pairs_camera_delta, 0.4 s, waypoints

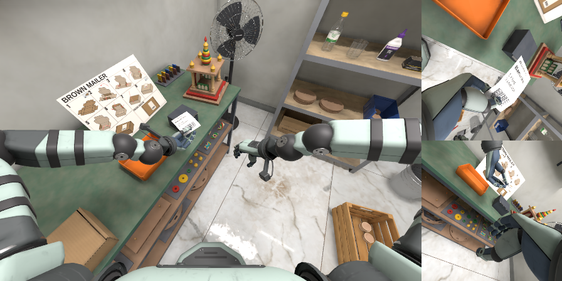R 117 70 592, -5 59 81, -71 -59 39, 40, tips 13 13 105, 17 65 105, 4 66 105, -10 66 102. L -82 -41 625, 59 -68 45, 4 -53 -85, 0, tips 13 -33 104, 18 -41 105, 7 -41 104, -11 -38 103. Base. Head 0 52. Camera 1466, 0 -61 -79

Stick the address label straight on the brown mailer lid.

R: position x=+0 y=+0 z=+0 grip=-1 thumb thumb_x=+0 thumb_y=+0 thumb_z=+0 index index_x=+0 index_y=+0 index_z=+0 middle middle_x=+0 middle_y=-1 middle_z=+0 ring ring_x=+0 ring_y=+0 ring_z=+0 | L: position x=+21 y=+45 z=-36 rotation rx=+3.5 ry=+8.7 rz=+14.3 thumb thumb_x=+1 thumb_y=-16 thumb_z=-7 index index_x=-2 index_y=+13 index_z=-6 middle middle_x=-3 middle_y=+7 middle_z=-4 ring ring_x=+0 ring_y=+0 ring_z=+0 | head pan=+0.0 tilt=-0.1
